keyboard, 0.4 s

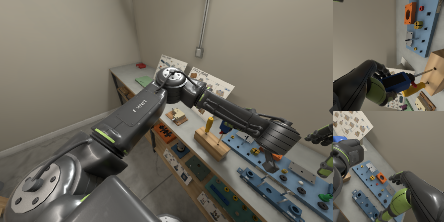R 407 283 156, 0 100 0, 58 0 81, 96, tips 15 -12 123, 21 106 124, 4 106 125, -13 107 122, -28 104 102. L 283 349 340, -37 58 73, -91 -5 -42, 36, tips 15 -20 124, 21 -71 125, 4 -70 125, -13 -69 122, -27 -68 109. Base. Head 36 40. Camera 597, 0 64 77, 100 0 0

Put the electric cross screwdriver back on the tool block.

L> f7 s1 x15
